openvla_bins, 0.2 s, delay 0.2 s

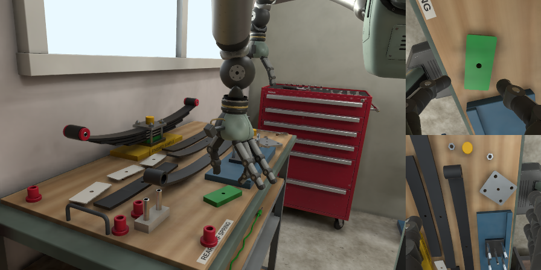R 202 -217 1168, -4 97 26, 91 14 -38, 126, tips 0 -75 145, 23 74 147, 0 74 147, -23 74 147. L 62 89 699, -5 97 25, -72 -21 67, 56, tips 0 38 145, 23 -102 129, 0 -36 147, -23 -102 130. Base. Camera 343, 5 -96 -26

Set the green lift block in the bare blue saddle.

128 128 128 128 128 128 255 128 128 128 128 128 128 128 128 128 128 128 128 124 141 132 128 128 128 114 128 128 128 128 128 128 128 128 128 128 128 128 128 128 128
